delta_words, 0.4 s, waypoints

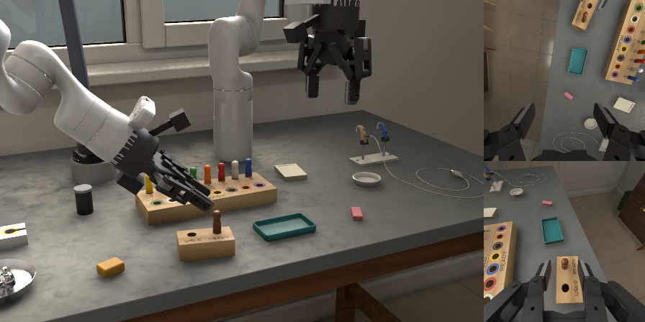R -72 357 832, 76 64 14, 18 0 -98, 42. L 146 211 908, -2 99 -10, -57 7 82, 85. Camera 457, 0 34 94, 100 0 0

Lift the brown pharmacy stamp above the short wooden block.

R right 16 down 31 away 3 tipaway 0 L left 3 down 2 near 2 cw 1
